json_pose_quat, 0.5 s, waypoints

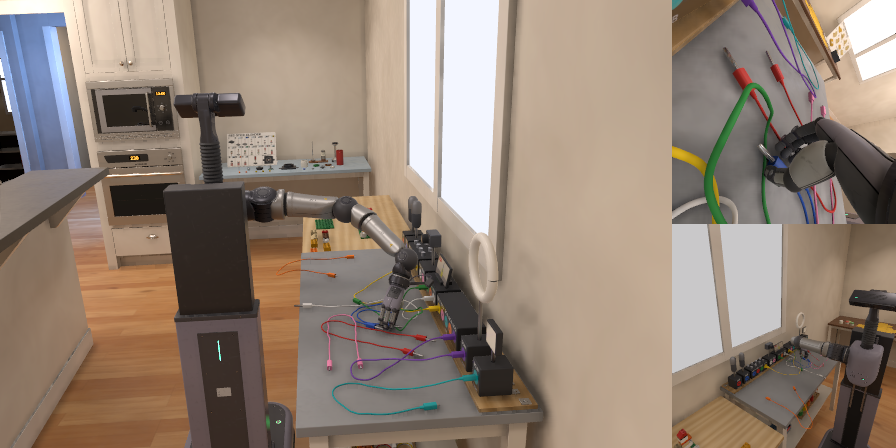R -265 -545 814, 10 12 -99, -87 49 -3, 22, tips 12 22 104, 17 57 105, 4 56 105, -10 57 102. Base. Camera -1713 -326 1582, 96 -4 -29, -5 -100 -4
{"arm": {"position": [-0.265, -0.545, 0.814], "rotation": [0.074, -0.503, 0.861, 0.026], "gripper": 0.022, "thumb": [0.012, 0.022, 0.104], "index": [0.017, 0.057, 0.105], "middle": [0.004, 0.056, 0.105], "ring": [-0.010, 0.057, 0.102]}, "base": [0.000, 0.000, 0.000]}

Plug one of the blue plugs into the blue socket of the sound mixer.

{"arm": {"position": [-0.247, -0.554, 0.810], "rotation": [0.075, -0.503, 0.861, 0.025], "thumb": [0.013, 0.022, 0.104], "index": [0.017, 0.056, 0.105], "ring": [-0.011, 0.057, 0.102]}}
